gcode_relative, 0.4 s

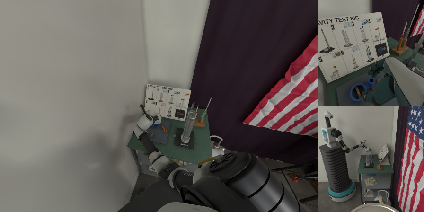R 557 -318 160, 59 -5 -81, -9 -100 -1, 44, tips 15 18 124, 24 76 125, 6 76 125, -10 40 66, -22 39 60. Base. Head -33 42. Camera 62 -50 799, 62 -41 -67, -55 -84 0

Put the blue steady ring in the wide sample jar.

G91 G1 X-3.6 Y-9.6 Z-10.8 A0.0 B0.1 C0.5 S44.1
